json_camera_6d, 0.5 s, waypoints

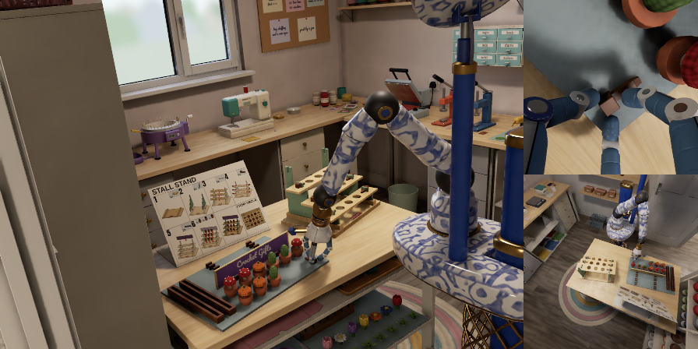R 178 281 1647, -8 85 52, 37 -46 81, 25, tips 0 -21 146, 18 10 146, -17 10 147. Base. Camera 1661, -10 -94 -33
{"arm": {"position": [0.178, 0.281, 1.647], "rotation": [-0.927, -0.256, 0.273, 0.366, -0.463, 0.807], "gripper": 0.025, "thumb": [0.000, -0.021, 0.146], "index": [0.018, 0.010, 0.146], "middle": [-0.017, 0.010, 0.147]}, "base": [0.000, 0.000, 0.000]}

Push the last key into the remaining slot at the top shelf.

{"arm": {"position": [0.179, 0.285, 1.649], "rotation": [-0.927, -0.258, 0.273, 0.367, -0.462, 0.807], "gripper": 0.002, "thumb": [0.000, -0.014, 0.145], "index": [0.011, 0.006, 0.144], "middle": [-0.009, 0.005, 0.144]}, "base": [0.000, 0.000, 0.000]}
